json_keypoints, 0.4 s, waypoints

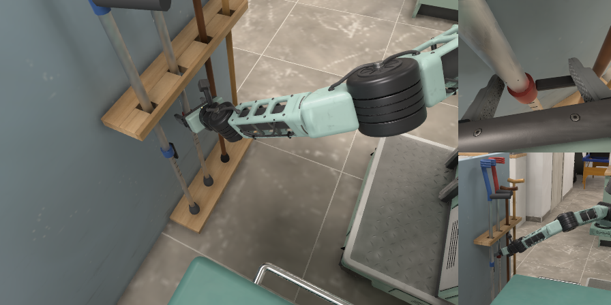R 879 158 477, 80 -33 -50, -39 -92 0, 85. Camera 456 606 1140, 31 -45 -84, -88 -46 -8
{"arm": {"points": [783.1, 197.9, 536.8, 899.1, 206.2, 476.4, 858.6, 109.3, 476.7]}}

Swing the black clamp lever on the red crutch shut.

{"arm": {"points": [786.8, 204.1, 492.9, 898.2, 201.5, 432.4, 866.5, 125.9, 432.7]}}
